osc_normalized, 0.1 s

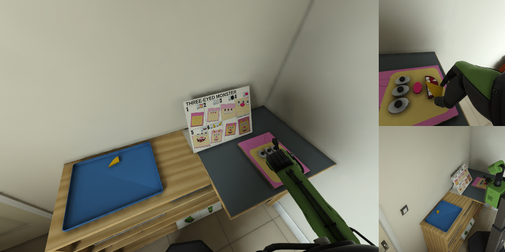R 408 -476 94, 40 -12 -91, -33 -94 -2, 18, tips 15 23 124, 15 69 126, 6 43 68, -10 41 60. Base. Head -7 46. Camera 130 -10 709, 69 -8 -72, -12 -99 0

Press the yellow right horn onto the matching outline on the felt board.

[0.127, -0.055, 0.011, -0.011, -0.009, 0.095, 0.93, 0.000, 0.000, 0.000, 0.000, 0.000, 0.000, 0.000, 0.000, 0.000, 0.000, 0.000, 0.000, 0.000, 0.000, 0.000, 0.000, 0.000]
